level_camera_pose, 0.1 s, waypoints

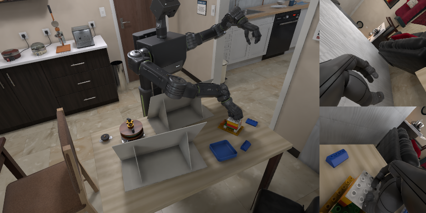R 385 738 876, 5 100 4, 76 -2 -64, 6, tips 15 25 91, 16 50 91, 5 37 56, -8 35 51, -18 34 46. L 510 366 1110, 21 94 -27, -58 34 74, 26, tips 12 -20 105, 20 -59 105, 5 -58 105, -9 -34 56, -18 -32 50. Base. Camera 817, -5 57 82, 100 8 0
R596684469505600504576498436006t500500500i500500500m500500500r500500500l500500500 L627591527521594473442534574026t500500500i500500500m500500500r500500500l500500500 B500500500

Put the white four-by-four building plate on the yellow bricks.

R596688469504600503576499435000t500505499i500497499l501500499 L628592527521594473442534574027t500501500i500499500r500500499
